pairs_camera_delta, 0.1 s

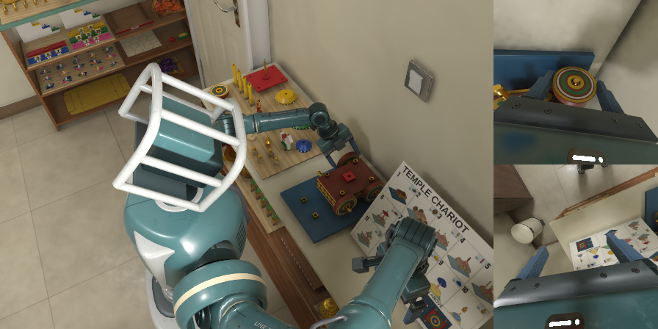R 302 260 921, 9 65 76, -30 -71 64, 110. L 339 -17 1527, 53 68 50, 80 -59 -6, 78. Base. Camera 1238, -9 -65 -76

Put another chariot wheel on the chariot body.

R: position x=+0 y=+0 z=+0 | L: position x=+2 y=+4 z=-2 rotation rx=-0.5 ry=-0.1 rz=+0.1 grip=-9 | base forward=+0 left=+0 turn_left=+0.0
